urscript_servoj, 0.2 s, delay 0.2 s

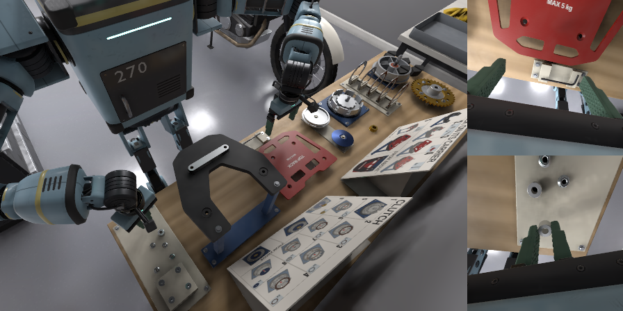R joints 73 52 -86 115 67 -80 45, 374 -235 47, 0 1 -100, 33 -94 -1, 19. L joints 99 63 -102 117 82 -78 56, 389 306 130, 0 -1 -100, 1 -100 1, 110. Torso joints 504. Base. Camera 717 -216 771, -42 39 -82, 63 77 5
servoj([1.2784, 0.9135, -1.5095, 2.0157, 1.1643, -1.3971, 0.7867]) # right
rq_move(211) # right
servoj([1.7226, 1.1017, -1.7838, 2.0479, 1.4388, -1.3527, 0.9713]) # left
rq_move(0) # left
set_torso([0.504])
set_base([0.000, 0.000, 0.0000])

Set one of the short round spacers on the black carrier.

servoj([1.4696, 0.9045, -1.4117, 2.0764, 1.3822, -1.5883, 0.8070]) # right
rq_move(255) # right
servoj([1.7237, 1.1027, -1.7831, 2.0490, 1.4389, -1.3533, 0.9717]) # left
